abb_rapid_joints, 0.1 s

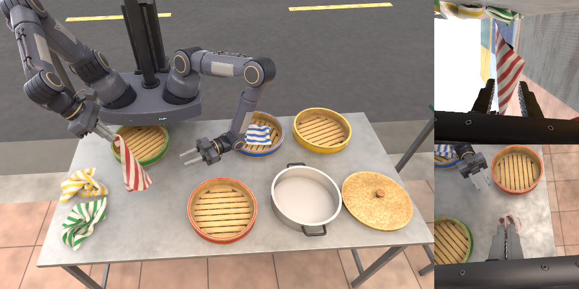R joints -16 25 0 86 11 65 101, 490 -44 1145, 3 51 -86, 100 -1 3, 2. L joints 42 62 2 110 70 73 1, 411 158 900, 40 -92 0, 92 40 0, 34. Torso joints 566. Base. Camera 1113 254 1796, -65 3 -76, 7 100 -2
T_ROB_R: MoveAbsJ [-15.6,25.4,-0.4,85.7,11.1,64.6,100.6], vmax, fine, tool0;
T_ROB_R: g_MoveTo 1.9;
T_ROB_L: MoveAbsJ [42.4,61.6,1.8,109.8,70.3,73.0,0.9], vmax, fine, tool0;
T_ROB_L: g_MoveTo 34.3;
Set_torso [565.9];
Set_base [0.0,0.0,0.0];

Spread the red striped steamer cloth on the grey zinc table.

T_ROB_R: MoveAbsJ [-17.7,26.9,-0.1,83.0,6.6,67.6,97.9], vmax, fine, tool0;
T_ROB_R: g_MoveTo 0.4;
Set_base [-0.1,0.1,0.0];
